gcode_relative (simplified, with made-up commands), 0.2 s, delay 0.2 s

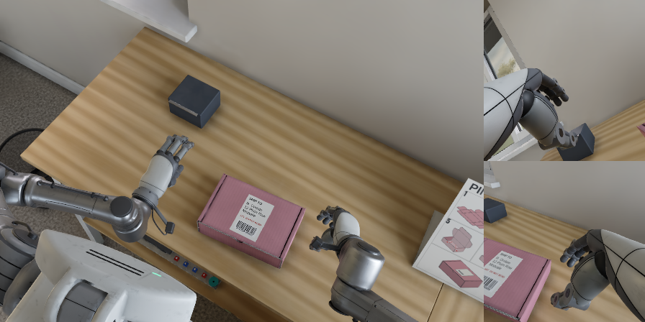R 517 -188 168, -2 42 -91, 100 3 -1, 59, tips 13 14 134, 25 89 136, 7 88 135, -11 89 132. L 549 204 167, 82 1 -57, -57 -1 -82, 59, tips 13 -14 134, 25 -88 135, 7 -89 135, -12 -89 132. Base. Camera 1 -203 1323, 46 20 -87, 45 -89 3

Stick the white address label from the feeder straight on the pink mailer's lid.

M2
